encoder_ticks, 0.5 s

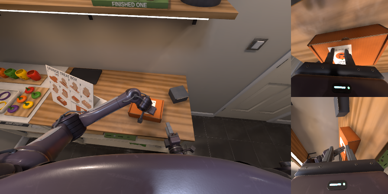R joints -5 45 -84 107 72 -5 -63, 339 -132 134, 96 16 -24, -24 -4 -97, 40. L joints 40 17 -66 83 -60 -53 95, 469 -23 85, 27 -14 -95, 47 88 0, 33. Torso joints 933. Base. Head 0 56. Camera 123 0 772, 56 0 -83, 0 -100 0
1989,2559,1092,3268,2866,1991,1330,40,2498,2237,1299,2992,1366,1446,3128,33,933,0,0,2048,2047,2684

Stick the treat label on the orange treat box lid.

1991,2559,1094,3266,2863,1989,1332,40,2498,2236,1296,2984,1373,1451,3121,32,932,0,0,2048,2048,2684
